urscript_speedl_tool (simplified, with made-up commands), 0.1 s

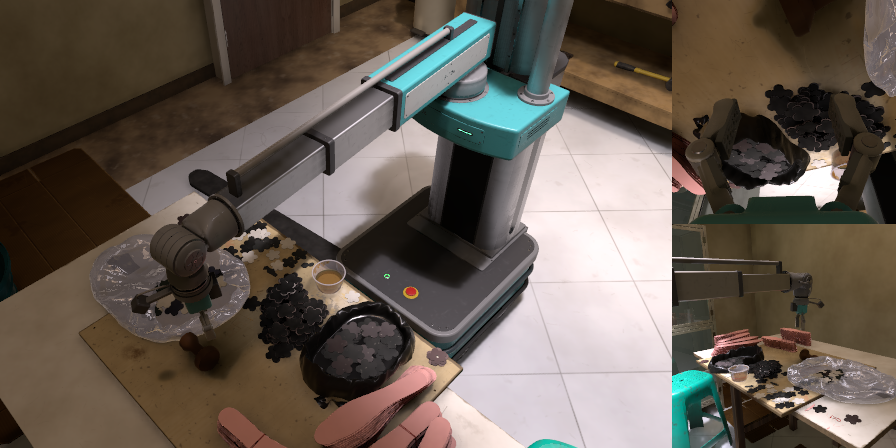R -239 877 649, 7 100 2, -38 1 92, 55. Camera 1026, 0 70 72, 100 0 0

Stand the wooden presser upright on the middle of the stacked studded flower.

speedl(in_tool([0.020, 0.066, -0.005, 0.10, -0.16, 0.96]), a=5)
rq_move(55)
